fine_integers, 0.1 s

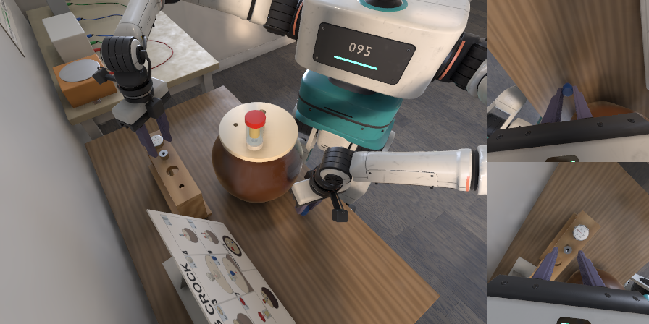R 477 -363 913, 0 0 -100, -100 -7 0, 50. L 363 30 764, -11 -14 -98, 78 -63 0, 25. Base. Camera 749 75 1441, -51 -33 -80, -53 85 -1
47705,-36274,91295,22971,-21362,-2,4959,36286,2977,76401,27577,13118,-2379,2488,0,0,0

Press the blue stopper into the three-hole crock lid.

47678,-36272,91325,22974,-21364,5,4959,36304,2886,80902,27256,13703,-2350,0,3,-2,2
